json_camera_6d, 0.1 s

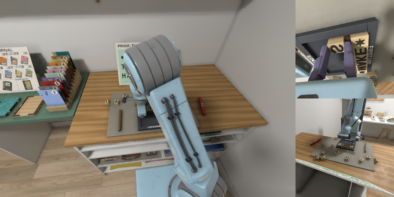R -37 74 717, 0 69 72, -12 -72 69, 29. Camera 620, 0 -69 -72
{"arm": {"position": [-0.037, 0.074, 0.717], "rotation": [-0.993, 0.088, -0.078, -0.117, -0.718, 0.686], "gripper": 0.029}}

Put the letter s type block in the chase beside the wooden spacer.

{"arm": {"position": [-0.038, 0.077, 0.722], "rotation": [-0.993, 0.087, -0.079, -0.117, -0.720, 0.684], "gripper": 0.000}}
